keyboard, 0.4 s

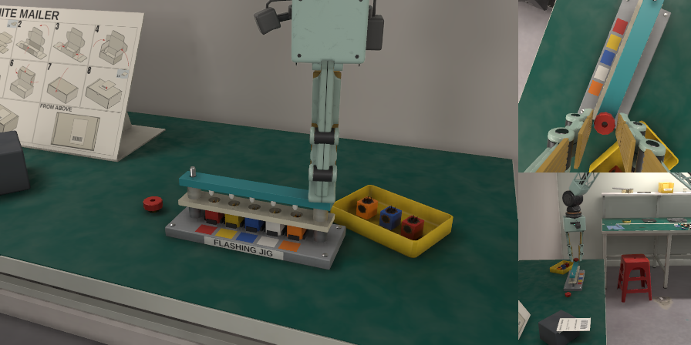R 81 304 643, 0 100 0, 12 0 99, 36. Camera 416, 0 42 91, 100 1 0

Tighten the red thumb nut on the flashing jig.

> q35
